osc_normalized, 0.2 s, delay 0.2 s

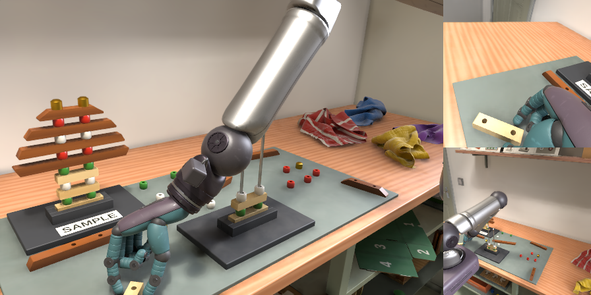R 433 343 25, -28 31 -91, 74 68 0, 16, tips 15 25 125, 15 69 126, 7 43 74, -10 40 66, -21 39 59. Base. Camera 29 537 394, 71 -62 -33, -64 -77 4

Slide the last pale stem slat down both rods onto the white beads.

[0.000, 0.000, 0.000, 0.000, 0.000, 0.000, 0.89, 0.000, 0.012, 0.000, 0.006, -0.019, 0.001, 0.000, 0.000, 0.000, 0.000, 0.000, 0.000, 0.000, 0.000, 0.000, 0.000, 0.000, 0.000]
